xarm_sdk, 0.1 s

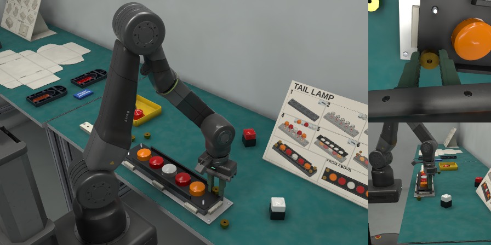R 369 -186 54, 0 0 -100, -18 98 0, 25. Base. Camera -335 -735 902, 60 58 -55, 69 -73 -2
arm.set_servo_cartesian([368.8, -186.3, 54.1, 179.8, 0.0, -169.7])
arm.set_gripper_position(194)
base.move(0.0, 0.0, 0.0)

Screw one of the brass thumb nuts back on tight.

arm.set_servo_cartesian([368.6, -185.7, 53.7, 179.8, 0.0, -172.5])
arm.set_gripper_position(1)
base.move(0.0, 0.1, 0.0)
